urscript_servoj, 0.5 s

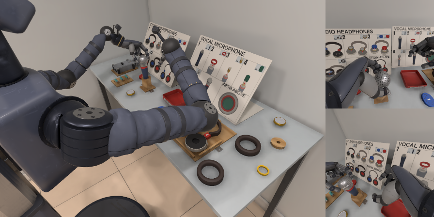R joints 67 25 -56 91 -130 61 -103, 659 3 208, 8 66 -74, 99 -12 0, 29, tips 15 16 124, 15 78 126, 6 44 74, -10 40 66, -22 39 60. L joints 55 26 -21 74 68 -77 19, 675 161 183, -12 -61 -79, -98 21 -1, 47, tips 16 -10 124, 25 -73 126, 6 -72 126, -11 -43 56, -22 -42 50. Torso joints 643. Base. Camera -62 -545 637, 60 50 -62, 58 -81 -9
servoj([1.1705, 0.4410, -0.9856, 1.5803, -2.2764, 1.0710, -1.7892]) # right
rq_move(177) # right
set_thumb([0.015, 0.016, 0.124]) # right
set_index([0.015, 0.078, 0.126]) # right
set_middle([0.006, 0.044, 0.074]) # right
set_ring([-0.010, 0.040, 0.066]) # right
set_little([-0.022, 0.039, 0.060]) # right
servoj([0.9571, 0.4511, -0.3743, 1.2868, 1.1825, -1.3443, 0.3259]) # left
rq_move(129) # left
set_thumb([0.016, -0.010, 0.124]) # left
set_index([0.025, -0.073, 0.126]) # left
set_middle([0.006, -0.072, 0.126]) # left
set_ring([-0.011, -0.043, 0.056]) # left
set_little([-0.022, -0.042, 0.050]) # left
set_torso([0.643])
set_base([0.000, 0.000, 0.0000])

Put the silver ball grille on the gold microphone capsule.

set_thumb([0.016, 0.016, 0.124]) # right
set_little([-0.022, 0.039, 0.059]) # right
servoj([1.0821, 0.4249, -0.4967, 1.2288, 1.0759, -1.4745, 0.4023]) # left
rq_move(76) # left
set_thumb([0.015, -0.005, 0.124]) # left
set_index([0.024, -0.088, 0.125]) # left
set_middle([0.006, -0.087, 0.126]) # left
set_ring([-0.011, -0.041, 0.062]) # left
set_little([-0.022, -0.040, 0.055]) # left
